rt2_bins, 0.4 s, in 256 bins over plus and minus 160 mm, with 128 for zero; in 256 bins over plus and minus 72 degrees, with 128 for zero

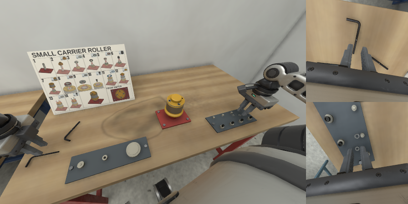R 206 -575 40, 0 -1 -100, 96 -28 0, 18. L 425 259 48, 0 0 -100, 97 -26 0, 22. Base. Camera 113 -37 421, 64 -32 -70, -45 -89 0

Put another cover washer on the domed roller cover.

0 128 128 113 128 128 121 214 128 128 128 128 128 128 205 128 128 128
